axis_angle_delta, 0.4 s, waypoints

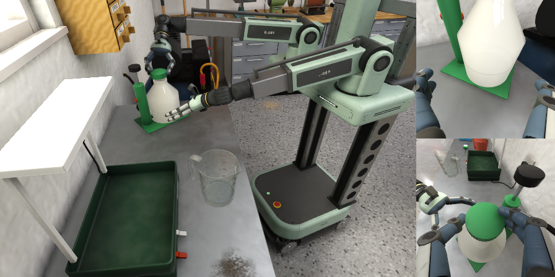R 740 -227 1127, 36 73 -57, 92 -37 12, 58, tips 0 -42 145, 12 29 146, -12 39 147. L 686 -143 979, 56 -70 -44, -78 -63 1, 126, tips 0 93 134, 12 -92 135, -12 -92 135. Camera 896 791 1537, -27 -74 -62, -93 37 -4

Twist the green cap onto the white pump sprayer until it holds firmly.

right position: 0.0 0.0 0.0; rotation: 0.09 -0.03 -1.00 0.1; gripper: 4.4; thumb: 0.0 0.6 0.0; index: 0.0 0.0 0.1; middle: 0.0 -0.9 -0.1
left position: 0.2 -1.1 -0.7; rotation: -0.46 -0.55 -0.70 1.4; thumb: 0.0 0.0 0.0; index: 0.0 0.0 0.0; middle: 0.0 0.0 0.0
